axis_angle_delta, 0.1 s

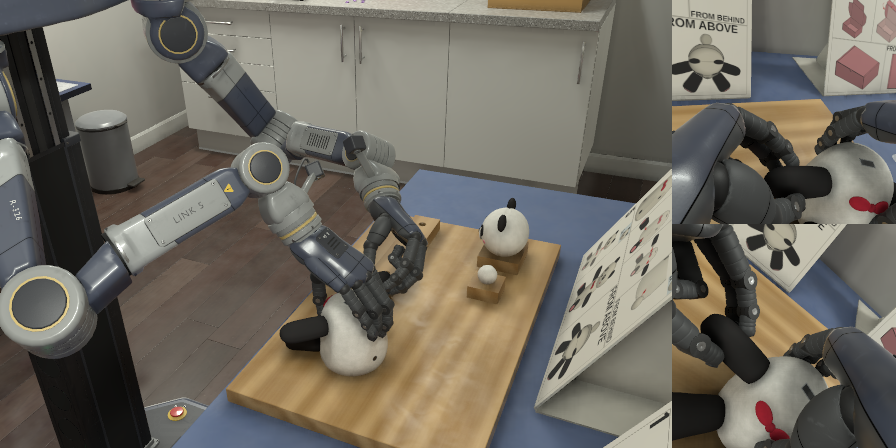R 528 -49 97, -1 0 -100, 100 1 -1, 77, tips 14 9 124, 21 101 125, 4 102 125, -13 95 121, -28 103 103. L 547 26 110, -7 -79 -61, -100 10 -1, 20, tips 14 -28 124, 24 -63 125, 6 -63 125, -10 -43 56, -22 -42 51. Base. Camera 861 -715 654, -40 78 -48, 90 44 -4

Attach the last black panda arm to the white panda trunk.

right position: -0.1 0.0 -0.5; rotation: -0.40 -0.02 0.92 0.3; gripper: 6.3; thumb: 0.1 3.3 -0.6; index: -0.1 -1.9 0.2; middle: 0.0 -1.1 0.0; ring: 0.0 -0.4 0.1; little: 0.0 0.0 0.0
left position: 0.0 0.2 0.0; gripper: 0.5; thumb: 0.6 -2.8 -1.1; index: -0.2 1.5 -0.6; middle: 0.0 1.3 -0.6; ring: 0.0 0.0 0.0; little: 0.1 0.1 0.0
base: 0.0 0.0 0.0
